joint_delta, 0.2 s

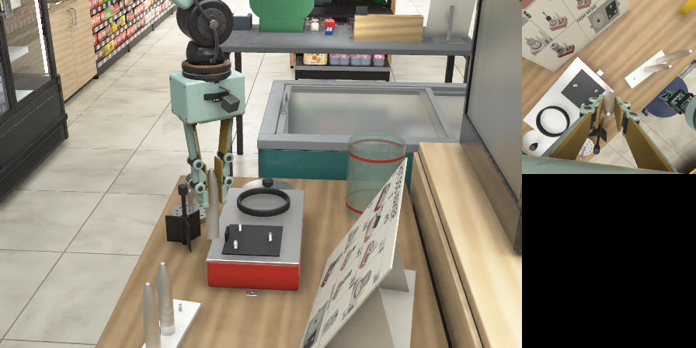R joints 64 30 120 -1 30 -98, 302 -573 214, -1 0 -100, -57 82 1, 26. Torso joints 151. Camera -834 -767 774, 91 8 -41, 8 -100 -1

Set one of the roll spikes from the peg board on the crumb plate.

R489506480511510406474
